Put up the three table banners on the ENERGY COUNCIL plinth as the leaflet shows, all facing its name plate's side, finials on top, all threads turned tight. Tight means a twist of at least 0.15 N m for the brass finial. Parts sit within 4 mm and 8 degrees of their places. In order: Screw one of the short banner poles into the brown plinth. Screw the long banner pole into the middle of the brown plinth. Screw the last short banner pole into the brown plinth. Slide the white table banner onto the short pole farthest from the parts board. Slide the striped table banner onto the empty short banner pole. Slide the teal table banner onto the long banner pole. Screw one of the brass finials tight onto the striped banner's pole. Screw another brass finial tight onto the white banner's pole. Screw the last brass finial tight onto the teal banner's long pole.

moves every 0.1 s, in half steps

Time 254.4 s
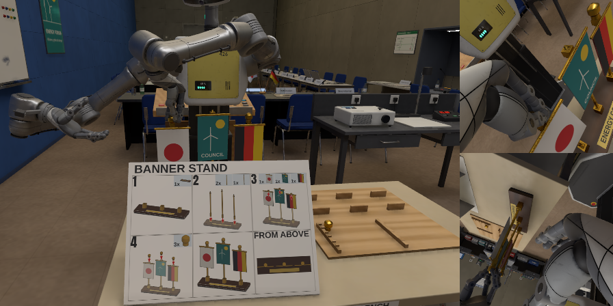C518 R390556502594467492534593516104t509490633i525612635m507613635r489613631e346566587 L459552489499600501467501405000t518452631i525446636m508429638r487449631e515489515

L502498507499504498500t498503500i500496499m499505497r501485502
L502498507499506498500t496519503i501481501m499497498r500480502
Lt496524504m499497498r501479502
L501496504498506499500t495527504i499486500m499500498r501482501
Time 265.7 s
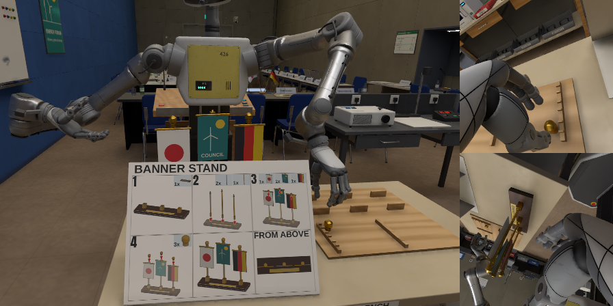C518 R390556502594467492534593516104t509490633i525612635m507613635r489613631e346566587 L570602457497600496449502586042t514478634i525421636m506420635r489420631e594488527

L527532491505526495500e512534501
L516516496e502516499
L506506502500504500500
hold
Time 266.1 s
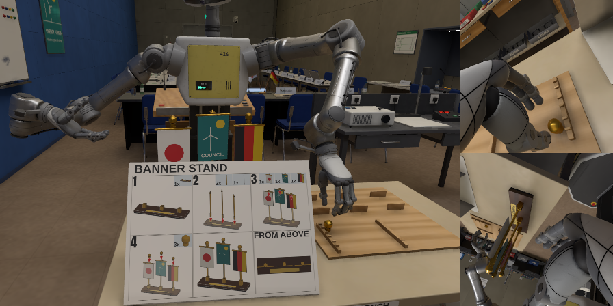C518 R390556502594467492534593516104t509490633i525612635m507613635r489613631e346566587 L575608455500600500464500593042t514478634i525421636m506420635r489420631e596491528

hold
hold
hold
L499498502
hold
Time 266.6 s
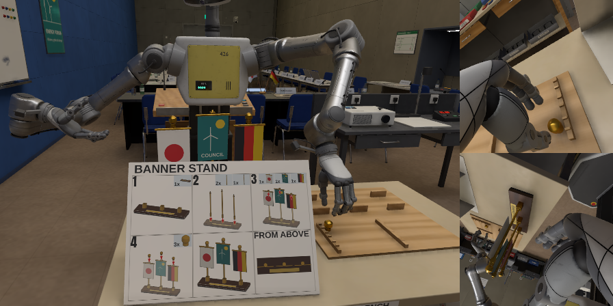C518 R390556502594467492534593516104t509490633i525612635m507613635r489613631e346566587 L575608455500600500464500593042t514478634i525421636m506420635r489420631e596491528

L499500502
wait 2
L501498502
L501502502
L501512502
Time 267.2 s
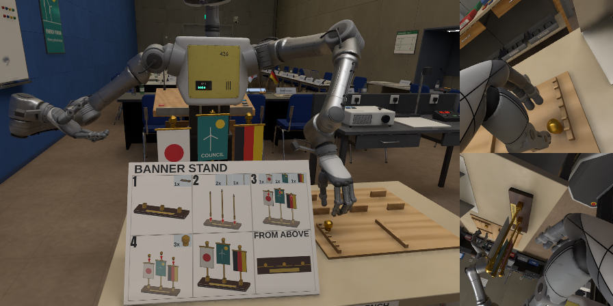C518 R390556502594467492534593516104t509490633i525612635m507613635r489613631e346566587 L575608455500600500464500593042t514478634i525421636m506420635r489420631e595492528

L503522503
L503528503498500501500
L503532503
L501536502
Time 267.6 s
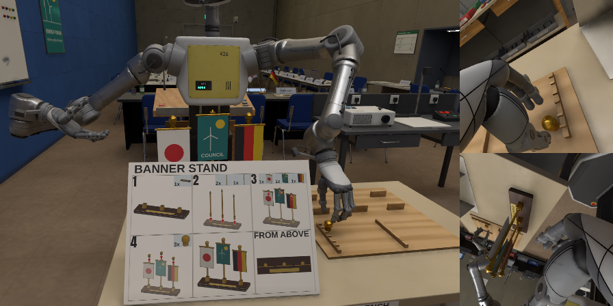C518 R390556502594467492534593516104t509490633i525612635m507613635r489613631e346566587 L575614455500600499464501593042t514478634i525421636m506420635r489420631e595497527

L501536502
L499528502
L501518502
L501510502
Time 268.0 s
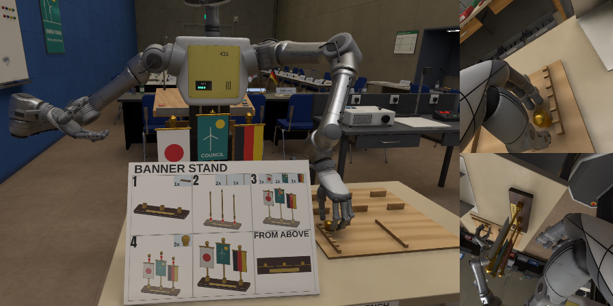C518 R390556502594467492534593516104t509490633i525612635m507613635r489613631e346566587 L575620455500600499464501593042t514478634i525421636m506420635r489420631e594502526

L501504502
hold
hold
Lt501496500i500504500m500504500r500504500
Lt501495500i500506500m500505500r500505500
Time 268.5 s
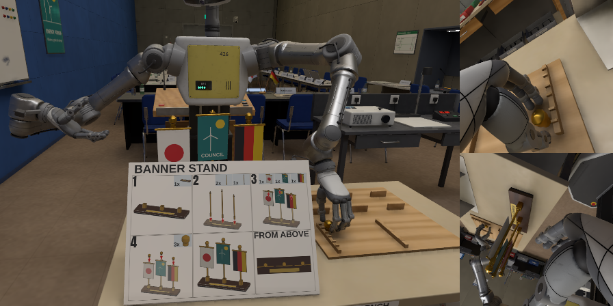C518 R390556502594467492534593516104t509490633i525612635m507613635r489613631e346566587 L575621455500600499464501593040t514478634i525421636m506421635r489421631e594503526

Lt501495500m500505500r500505500
Lt501496500i500506500m500505500r500505500
Lt501496500i500506500m500505500r500505500
Lt501496500i500506500m500505500r500505500
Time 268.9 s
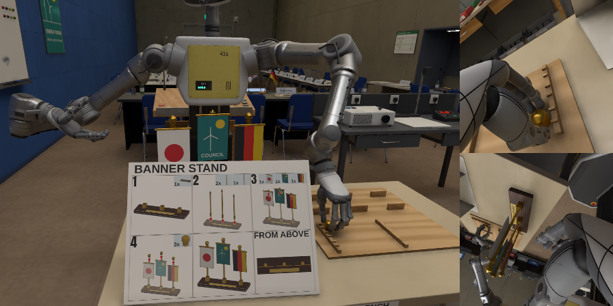C518 R390556502594467492534593516104t509490633i525612635m507613635r489613631e346566587 L575621455500600499464501593027t515472634i525429636m506428635r489428631e594503526

Lt501496500i500506500m500505500r500505500
Lt501496500i500506500m500505500r500505500
Lt500499500i500501500m500505500r500505500
Lt500501500m500505500r500505500
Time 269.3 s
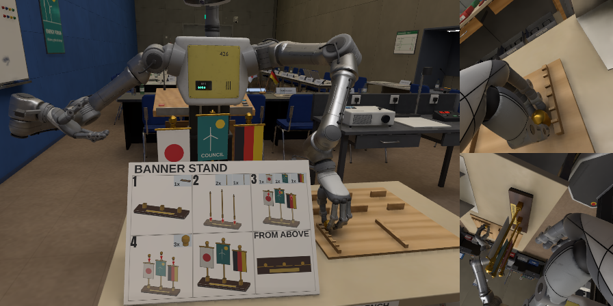C518 R390556502594467492534593516104t509490633i525612635m507613635r489613631e346566587 L575621455500600499464501593019t515469634i525434636m506433636r489434631e594502526

Lt500498500i500504499m500501500r500506500
L501500502t501489498i499508498m500502499r500505500
Lt502482495i499511497m500503498
Lt502482495
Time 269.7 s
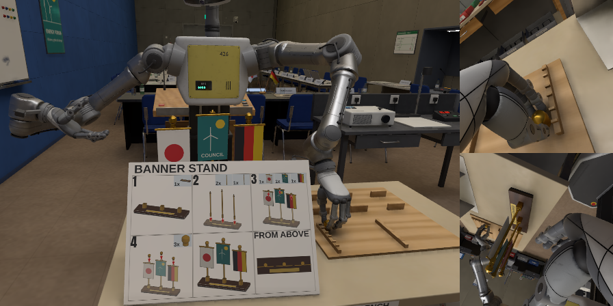C518 R390556502594467492534593516104t509490633i525612635m507613635r489613631e346566587 L575621455500600499464501593017t515468635i525435636m506435636r489440632e594503526

L501496502t502483495i498511497m500505498r500502500
L501490502t501484496
L501482502t501484496
L501478502t501484495
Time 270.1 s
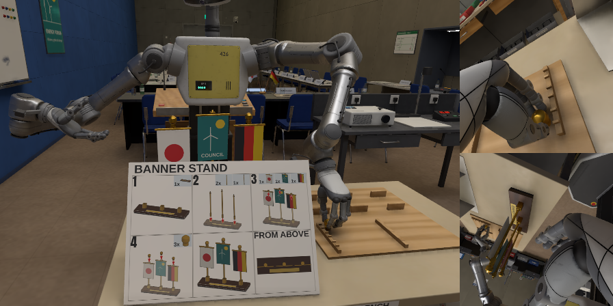C518 R390556502594467492534593516104t509490633i525612635m507613635r489613631e346566587 L575619455500600499464501593016t516468634i525435636m507434636r489442632e594501526

L501470504t502484495
L501460502t502484495
L501460502t501484496i498512496
L501468502t501484496
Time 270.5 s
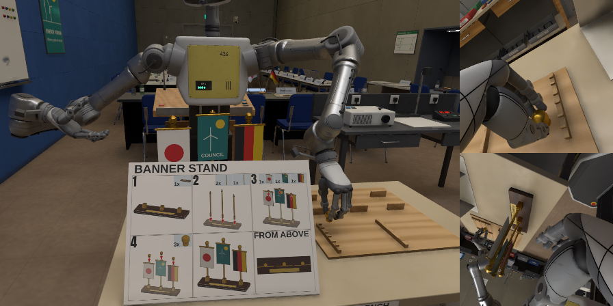C518 R390556502594467492534593516104t509490633i525612635m507613635r489613631e346566587 L575612455500600499464501593016t516467634i525435636m507434636r489442632e596496527

L501480502t501484496
L501490502t501484495
Lt502484495
Lt501484495
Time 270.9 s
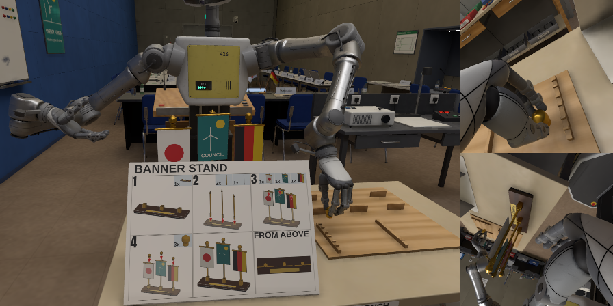C518 R390556502594467492534593516104t509490633i525612635m507613635r489613631e346566587 L575610455500600499464501593016t516467634i525435636m507434636r489442632e596494528

Lt501484495
L497488505499494502500t501484495e491490495
L487468511499482504500t501484495e492480498
L477454515498466508500t502483495e494474500
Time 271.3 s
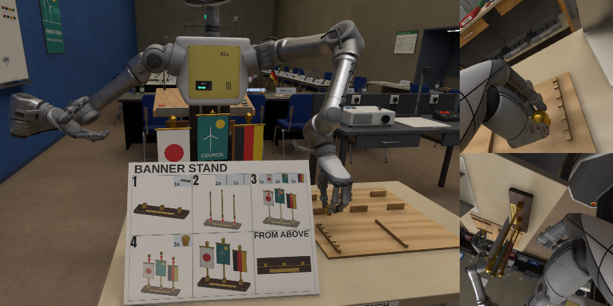C518 R390556502594467492534593516104t509490633i525612635m507613635r489613631e346566587 L574607456498600499458501591016t516468634i525435636m507434636r489442632e596491528

L474448518499452510500t502483495
L470448519499446512500t502481494i498514495m500506498
L470448519501444511500t502479493i498515494m500507497
L468450518503442511500t502478493i497515494
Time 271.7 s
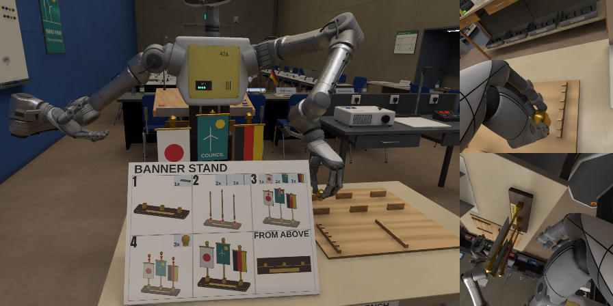C518 R390556502594467492534593516104t509490633i525612635m507613635r489613631e346566587 L567596459491600495428497570016t516467634i526436636m507435636r489442631e594486528

L464448517503440511500t502478493
L461446521505440512500t502478493
L459444520506442510500t502478493
L459446522508442510500t502478493
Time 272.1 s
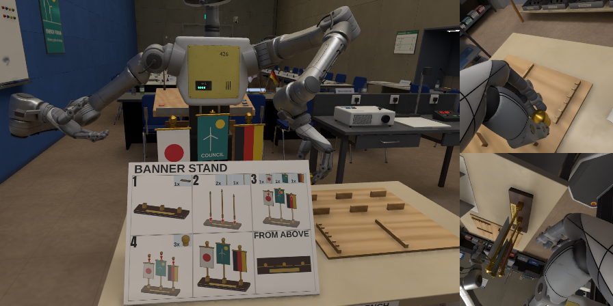C518 R390556502594467492534593516104t509490633i525612635m507613635r489613631e346566587 L559585462486599493406489533016t516467634i525435636m507435635r489442632e589481526

L457446521508442510500t502478493e466482487
L454444523509442511500t502478493
L453444522510442509500t502478493
L450444524510442509500t502478493
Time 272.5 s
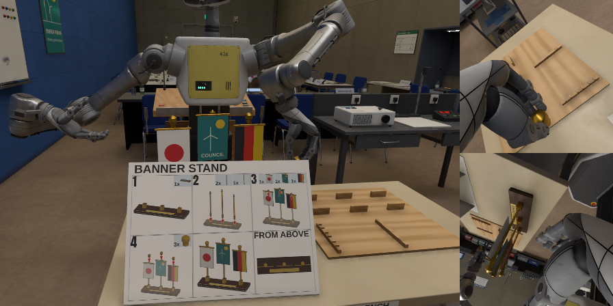C518 R390556502594467492534593516104t509490633i525612635m507613635r489613631e346566587 L551575466482598491402482497016t516467634i525435636m507435635r489442632e583477524

L450444526512444509500t502478493
L450444526512442508500t502478493
L448446525512442508500t502478493
L445448527513442506500t502478493
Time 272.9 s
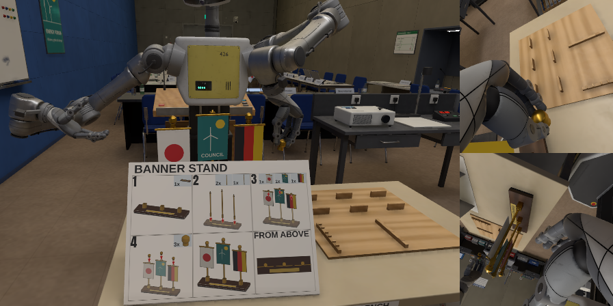C518 R390556502594467492534593516104t509490633i525612635m507613635r489613631e346566587 L538563471481598491416479451016t516467634i525435636m507435635r489442631e578475522

L447450527513442506500t502478493
L445450527513442506500t502478493e470498488
L445452527513442506500t502478493
L445454529514442504500t502478493
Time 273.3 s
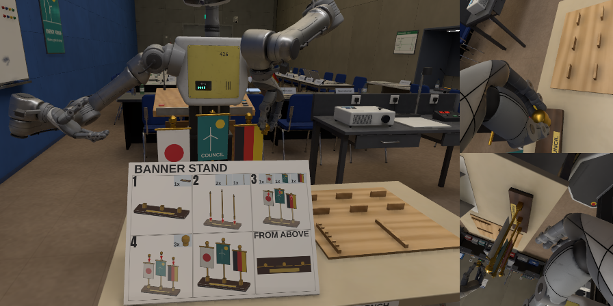C518 R390556502594467492534593516104t509490633i525612635m507613635r489613631e346566587 L527552477482598491445482419016t516467634i525435636m507435635r489442631e573474521

L444458530514444502500t502478493
L445460529512444501500t502478493
L445462529512442501500t502478493
L446464531512440501500t502478493
